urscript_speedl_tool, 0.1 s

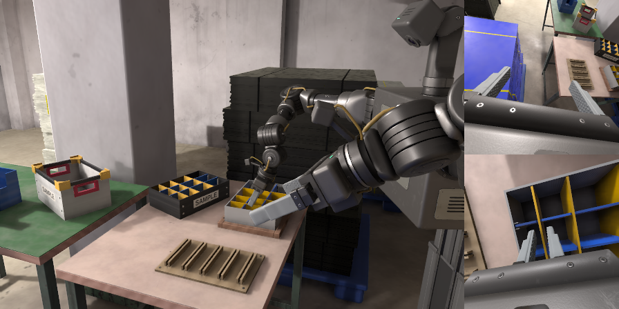R 81 584 1275, -36 92 14, 35 0 94, 21. L 69 225 497, -72 57 40, 50 1 87, 110. Camera 681, 0 30 96, 100 0 0

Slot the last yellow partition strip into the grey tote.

speedl(in_tool([0.063, -0.002, -0.194, 0.00, 0.00, 0.00]), a=5) # right
rq_move(206) # right
speedl(in_tool([0.000, 0.000, 0.000, 0.00, 0.00, 0.00]), a=5) # left
rq_move(0) # left
